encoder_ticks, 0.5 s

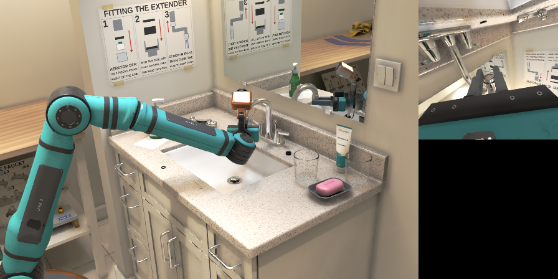R joints -27 20 98 -79 -69 61, 726 561 104, -5 100 0, -100 -5 1, 23. Base. Camera 927 -971 733, -20 89 -41, 98 19 -6
1745,2275,3159,1155,1265,2738,23,0,0,2048

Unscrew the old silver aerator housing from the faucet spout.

1650,2178,3296,1647,1631,2384,0,0,0,2048
